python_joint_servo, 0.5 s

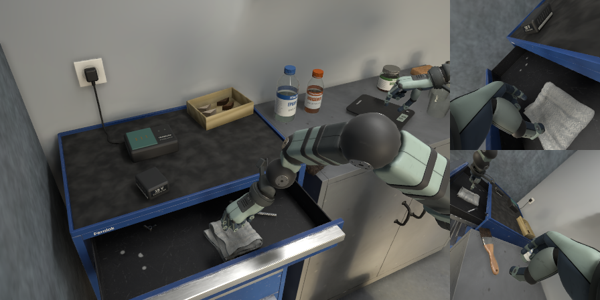R joints 108 45 110 129 67 8 -44, 436 -37 268, 23 22 -95, 67 67 32, 18, tips 13 18 104, 13 61 106, 5 37 63, -8 34 55. L joints 154 45 -6 110 52 8 33, 423 521 90, 15 -7 -99, -14 -99 5, 36, tips 13 -6 104, 13 -73 105, 5 -37 62, -8 -34 56. Torso joints 702. Camera -87 864 806, 68 -41 -61, -51 -86 0
right.servo_j([1.881, 0.790, 1.927, 2.260, 1.165, 0.139, -0.776])
right.gripper.move(0.018)
right.move_thumb(0.013, 0.018, 0.104)
right.move_index(0.013, 0.061, 0.106)
right.move_middle(0.005, 0.037, 0.063)
right.move_ring(-0.008, 0.034, 0.055)
left.servo_j([2.693, 0.794, -0.096, 1.914, 0.913, 0.144, 0.581])
left.gripper.move(0.036)
left.move_thumb(0.013, -0.006, 0.104)
left.move_index(0.013, -0.073, 0.105)
left.move_middle(0.005, -0.037, 0.062)
left.move_ring(-0.008, -0.034, 0.056)
torso.move(0.702)

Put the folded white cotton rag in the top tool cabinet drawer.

right.move_index(0.013, 0.061, 0.105)
right.move_middle(0.005, 0.037, 0.062)
right.move_ring(-0.008, 0.034, 0.056)
left.servo_j([2.603, 0.845, -0.130, 1.836, 0.749, 0.328, 0.424])
left.gripper.move(0.024)
left.move_thumb(0.013, -0.013, 0.105)
left.move_index(0.013, -0.064, 0.105)
left.move_ring(-0.008, -0.034, 0.055)
